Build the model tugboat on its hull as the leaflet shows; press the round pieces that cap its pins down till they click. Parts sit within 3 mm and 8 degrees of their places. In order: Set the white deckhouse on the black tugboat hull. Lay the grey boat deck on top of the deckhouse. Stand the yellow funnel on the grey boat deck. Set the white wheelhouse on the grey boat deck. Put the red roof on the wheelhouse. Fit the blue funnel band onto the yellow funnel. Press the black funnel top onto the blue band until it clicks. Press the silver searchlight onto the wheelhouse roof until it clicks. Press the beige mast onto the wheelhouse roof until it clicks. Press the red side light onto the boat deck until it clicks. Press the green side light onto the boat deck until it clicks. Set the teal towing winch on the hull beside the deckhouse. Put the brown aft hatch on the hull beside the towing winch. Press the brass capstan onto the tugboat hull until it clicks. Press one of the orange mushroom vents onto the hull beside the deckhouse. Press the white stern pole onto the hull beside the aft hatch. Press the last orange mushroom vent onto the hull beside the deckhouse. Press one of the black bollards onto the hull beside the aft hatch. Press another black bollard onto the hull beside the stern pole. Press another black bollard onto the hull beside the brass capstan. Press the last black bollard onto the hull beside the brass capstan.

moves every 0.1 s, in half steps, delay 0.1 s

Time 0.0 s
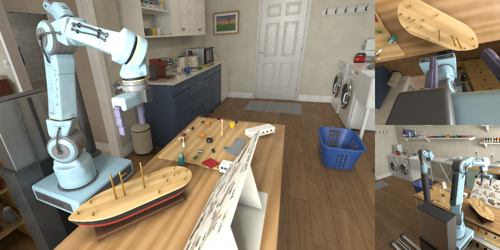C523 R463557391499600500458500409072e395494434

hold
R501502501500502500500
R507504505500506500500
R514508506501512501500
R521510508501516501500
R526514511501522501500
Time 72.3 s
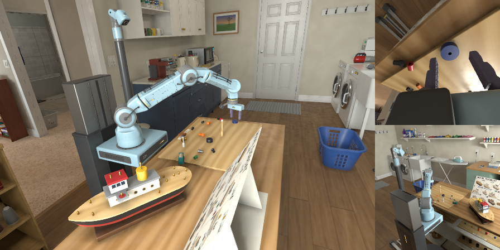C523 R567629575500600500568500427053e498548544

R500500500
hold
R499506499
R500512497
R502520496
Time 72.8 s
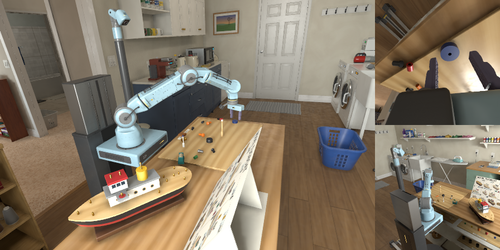C523 R567630575500600500568500427053e498548544

R502528496
R502526496
R503520497
R503512497
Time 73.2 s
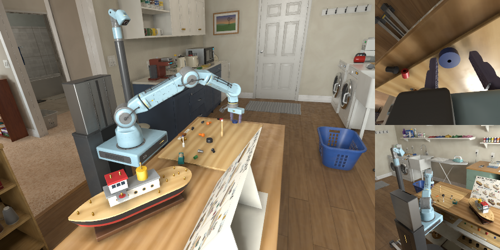C523 R568635574500600500568501427053e499551543

hold
hold
R500500500499500499460
R500500500499500499460
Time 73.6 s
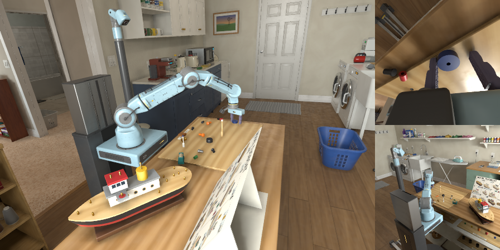C523 R568636574500600500568500427053e500552543

R500500500500500500460
R500500500500500500460
R500500500500500500490
R500500500500500500490
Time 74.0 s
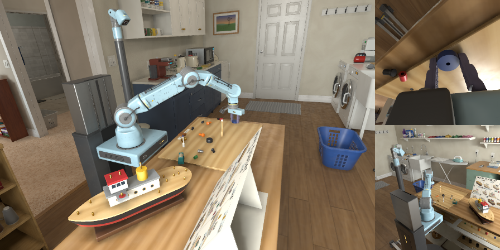C523 R568636574500600500568500427035e500552543

R500500500500500500490
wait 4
R500490500
R499478499
R492466488
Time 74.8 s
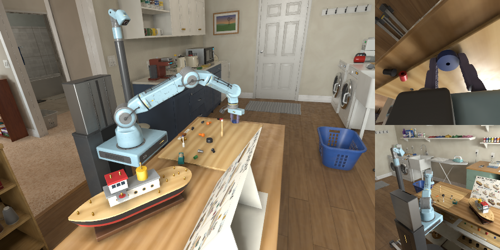C523 R568635574500600500568500427034e499551544

R485460474
R474450459
R465444446
R457442434500502500500
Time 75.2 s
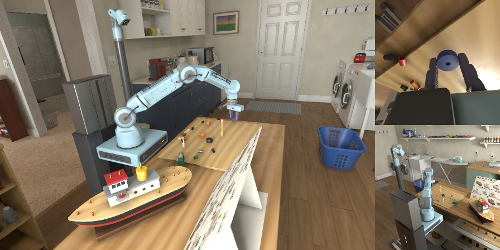C523 R565627569500600500568500427034e496542539

R452442425
R449446422
R450450419500502500500
R448452415
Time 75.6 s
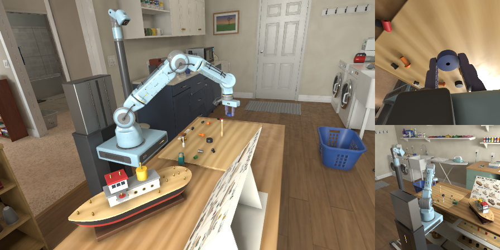C523 R554614553501600500567500426034e486526529

R446454415
R446458415499502501500
R444460413
R446464415
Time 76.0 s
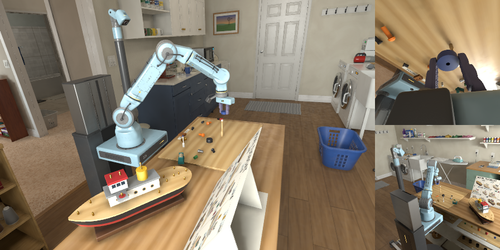C523 R543604535501600500566499425034e473513519

R446466412500502500500
R444468410
R443468412
R443470412500502500500
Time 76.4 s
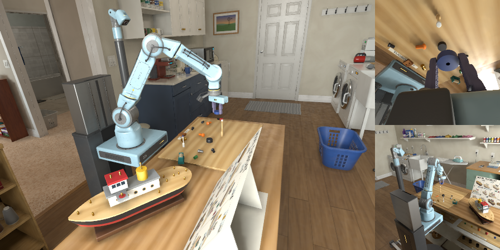C523 R530597516501600500565500424034e459505511

R444474410
R443474406499502501500
R442476407
R442478410500502500500
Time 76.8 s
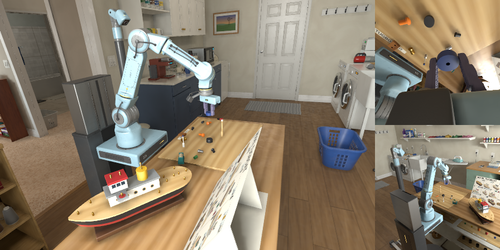C523 R518591496501600500564500423034e447499506

R443480409
R442482407500502500500
R440482406
R442484407499502501500
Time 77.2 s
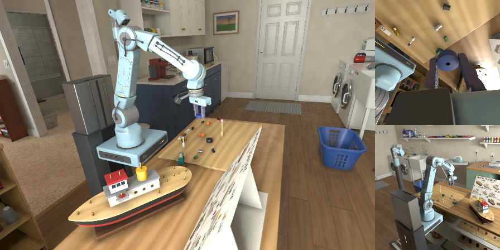C523 R505586476501600501563500422034e437497504

R442486407499504501500
R442488407
R440490406500502500500
R442494407
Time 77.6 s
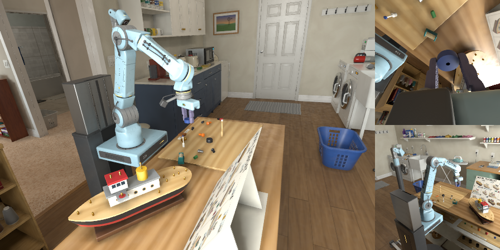C523 R492583456501600500561500421034e432496500

R442494407500502500500
R442494407
R442498407500502500500
R439502404
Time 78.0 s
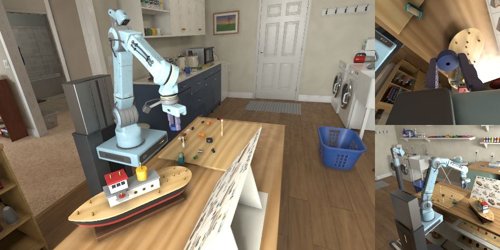C523 R479581436502600501561500420034e430497493

R440504409500502500500
R442506410
R443508409499502501500
R448512418
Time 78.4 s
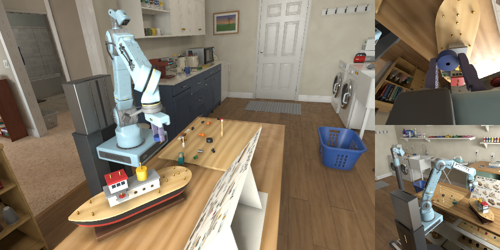C523 R466582416502600501559500420034e430501483

R453516429500502500500
R464520444
R473522457
R487520477
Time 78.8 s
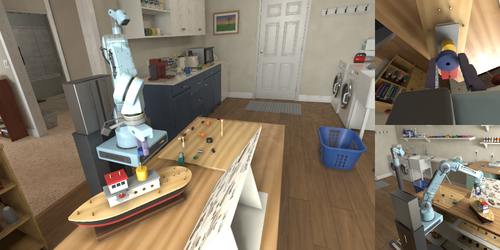C523 R455586401501600502558500419034e429506472

R496518493
hold
R501504501
hold
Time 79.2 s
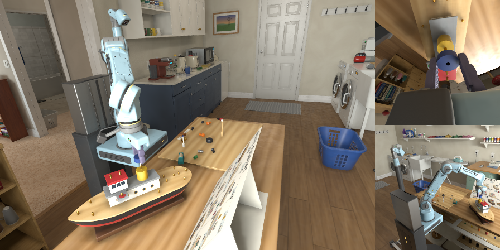C523 R453589398501600501558500419034e429507469

hold
R500504500
R497506500
R499508499
R500508500
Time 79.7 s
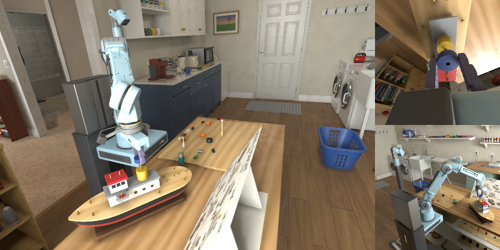C523 R453590398501600501558500419034e429507469

R501508501
R500510500
R500516500
R500520500
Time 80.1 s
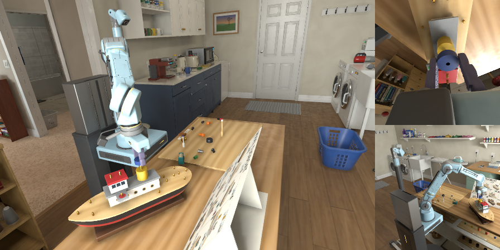C523 R453592398501600501558500419034e429508468

R500522500
R500522500
R500516500500502500500
R500510500
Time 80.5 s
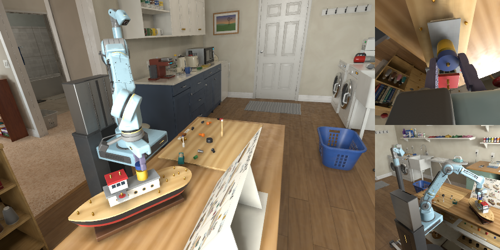C523 R453597398501600501558500419034e429509466

hold
hold
R500502500500500500510
hold
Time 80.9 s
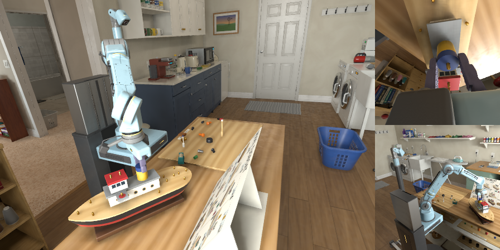C523 R453598398501600501558500418034e430509466

hold
hold
R500498500
R499490501
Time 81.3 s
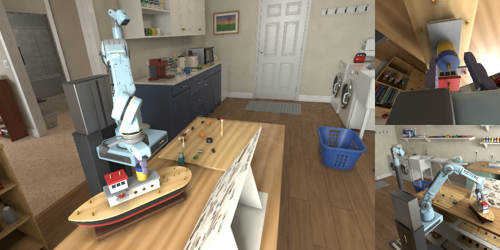C523 R453598398501600501558500418044e430509466

R498480504
R502468509
R509460516
R522464540501498501500
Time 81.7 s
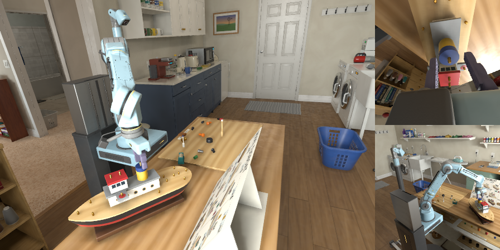C523 R454593399501600501558500418044e429508468

R533472561
R545482581500496500500
R550490589
R553498592500498500500
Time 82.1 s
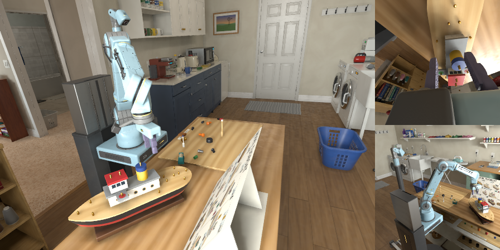C523 R462587413501600501560500420044e429503478

R553504592500498500508
R553508592500496500500
R553512592
R553516592500498500500
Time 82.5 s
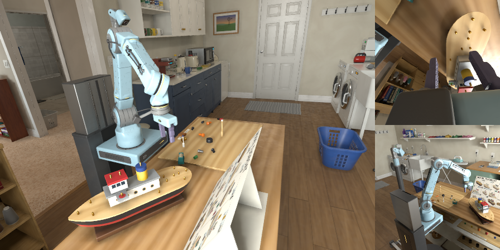C523 R473588433501600501561500421052e430498490

R554518594500496500500
R551520591
R550524589500498500500
R551528591500498500500
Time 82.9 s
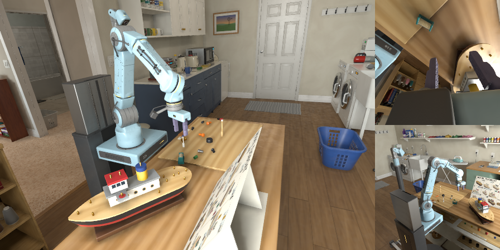C523 R485593453501600500563500422052e432497497

R551530591500496500500
R550534589
R550536589500496500500
R550538587
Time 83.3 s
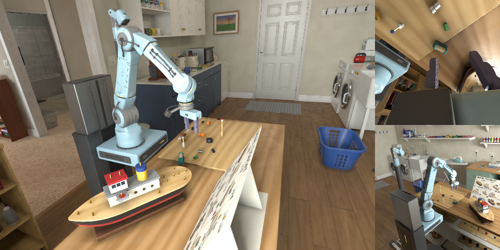C523 R496599473500600500564500424052e437497501

R550540587500498500500
R549544585500498500500
R547548584
R545552581501496499500
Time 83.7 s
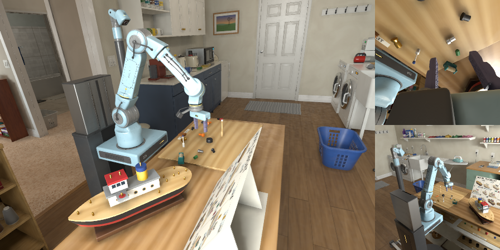C523 R508610494500600499566499425052e451501504

R542554578
R539552567500498500500
R532552557
R523546541e547526523
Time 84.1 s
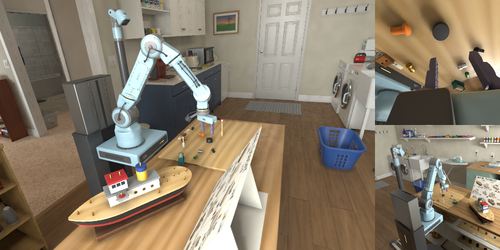C523 R516620507500600499568500426052e461506507

R515540526e537522518
R509530513e524518508
R504520504e514512501
R500510500e507504499
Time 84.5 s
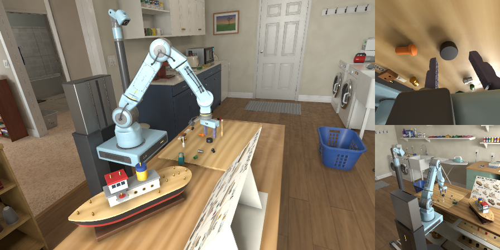C523 R519628512500600499567500426052e469511511

R499504499500498500500e503500500
hold
hold
R500506500
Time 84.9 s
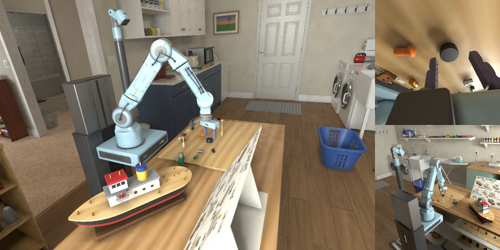C523 R519629512500600499568499427052e470512511

R499514499
R500524497501500501500
R503526497
R503522497
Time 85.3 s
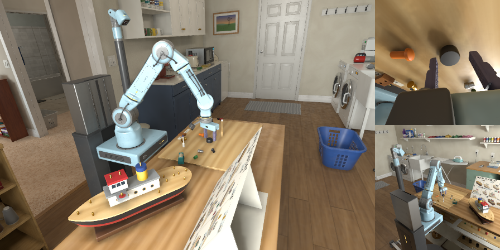C523 R519633512499600500568500427052e472514510

R503514497
R501508499
R501504499
hold
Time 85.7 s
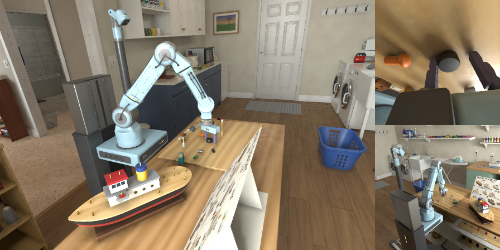C523 R519636511499600500568500427052e475516509

R500500500500500500460
R500500500500500500460
R500500500500500500460
R500500500500500500460
R500500500500500500464
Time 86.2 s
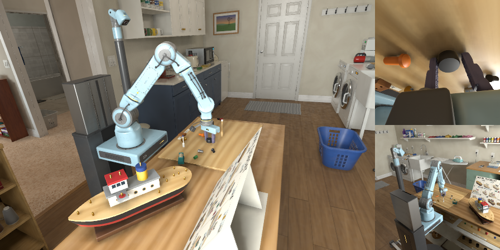C523 R519636511499600500568500427035e475516509

hold
hold
hold
R500488500
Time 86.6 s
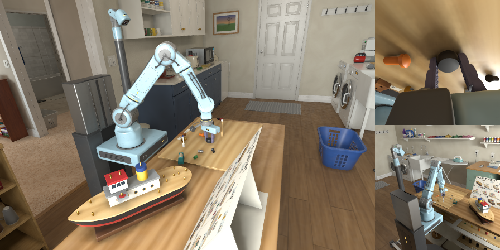C523 R519636511499600500568500427034e475516509

R497476497500502500500
R494464487500504500500
R486454475500508500500
R477444459500512500500
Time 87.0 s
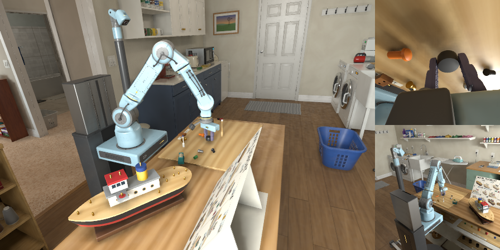C523 R518631510500600500567500426034e471513509

R471438446500516500500
R466434431500520500500
R461434423500522500500
R457436418500524500500
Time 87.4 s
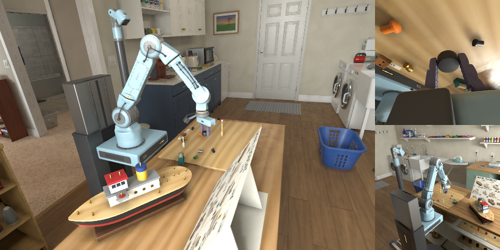C523 R512618499500600500558500418034e459505505

R455440417500524500500
R454444412500526500500
R453448411500526500500
R452450409500526500500
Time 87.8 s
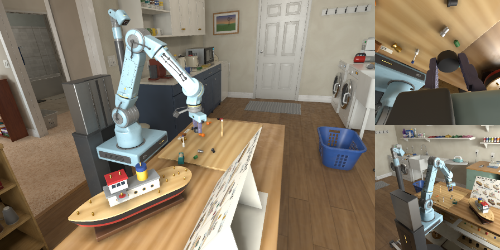C523 R502604481501600500541500409034e445499503

R450452408500526500500
R452458406500528500500
R450460405499528501500
R450464405499528501500
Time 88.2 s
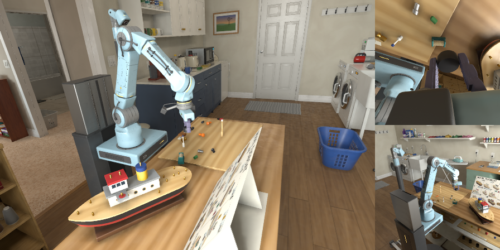C523 R492594461501600500522500402034e437497500

R450468405500528500500
R449472403500528500500
R448474402500528500500
R448478402500528500500
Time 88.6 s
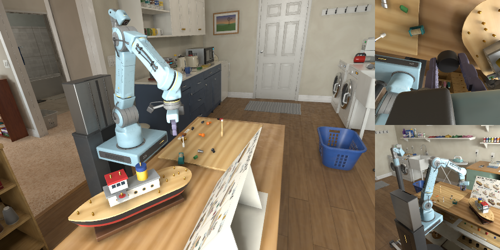C523 R481587440501600500500500400034e434497495

R448484402500530500500
R448488399500530500500
R448494402500528500500
R453504411500526500500
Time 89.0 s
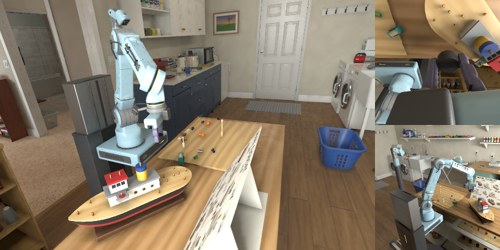C523 R469583418501600500478500402034e434501486

R458512420497524500500
R468520437497518500500
R478524458500514500500
R489524478
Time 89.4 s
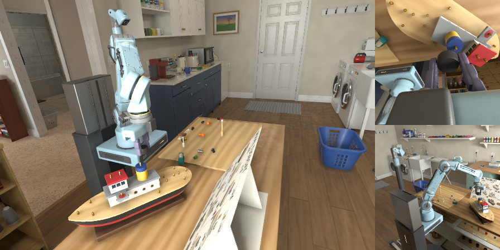C523 R460585401501600499462500408034e435506475

R496520493
R500510500
R500504500
hold
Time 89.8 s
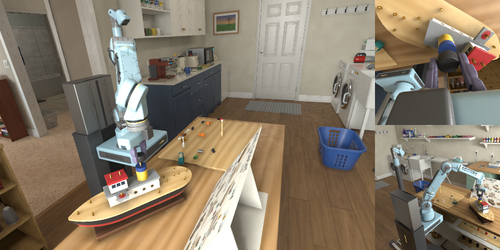C523 R458589398501600500458500409034e436508471

hold
R499504499
R497508497501500501500
R499508499
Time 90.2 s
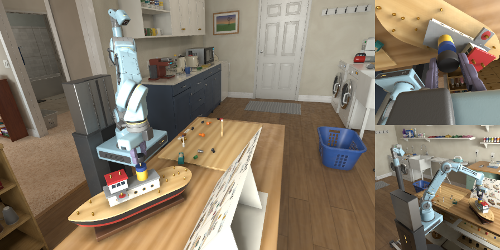C523 R458590398501600500459500409034e436508471

R501506499
R500506500
R500510500
R500512500
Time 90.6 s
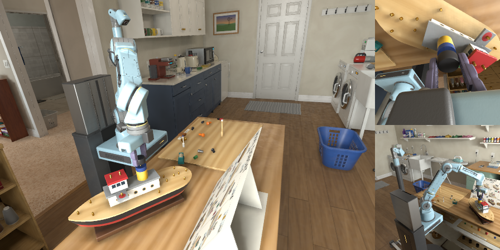C523 R458591398500600500459500409034e436509470

R500512500
R500514500
R500518500501500499500
R500520500
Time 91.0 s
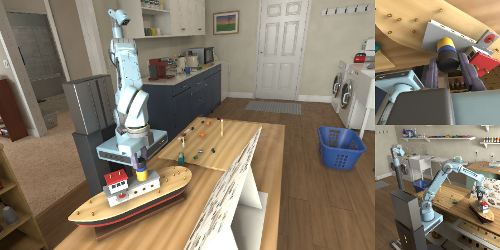C523 R458594398500600500459500409034e437509469

R500526500504500499500
hold
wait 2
R501514501503500500500
R501506501500500500500
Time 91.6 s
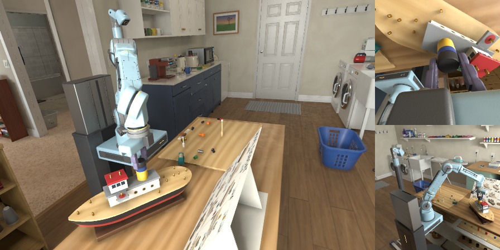C523 R458594398501600500459500409034e437509469

R501500501
R501496501
R500494500499500499500
hold
